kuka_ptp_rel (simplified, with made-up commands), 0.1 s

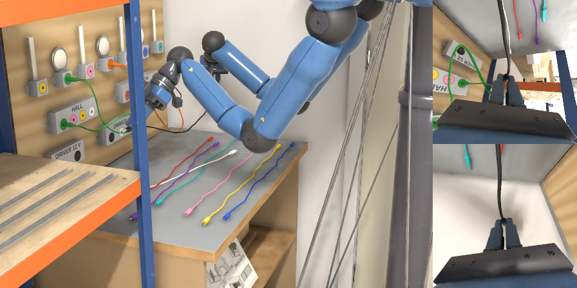R joints 0 27 101 -42 -103 49, 611 -359 218, 27 -65 -71, 93 38 0, 11. L joints -17 26 102 -46 -107 53, 611 213 217, 38 60 -71, -85 53 0, 11. Torso joints 612. Base. Camera -216 1583 690, 37 -87 -32, -92 -39 -2

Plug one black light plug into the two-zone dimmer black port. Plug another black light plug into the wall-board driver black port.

R: PTP_REL {A1 -2.20, A2 -1.37, A3 1.99, A4 0.50, A5 0.30, A6 -1.54}
R: GRIP(0.0)
L: PTP_REL {A1 0.26, A2 -1.75, A3 2.07, A4 1.64, A5 1.65, A6 -2.34}
L: GRIP(0.0)
